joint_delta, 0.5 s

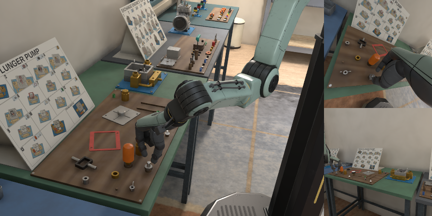R joints -48 17 88 -38 -104 84, 510 293 866, 0 -1 -100, 70 -71 1, 9, tips 19 37 149, 21 76 151, 8 53 89, -14 49 79. Torso joints 710. Base. Camera 496 1088 1458, -2 -88 -48, -100 -1 6

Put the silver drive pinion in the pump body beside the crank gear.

R502499489504512507499t500500500i500500500m500500500r500500499 B500500500
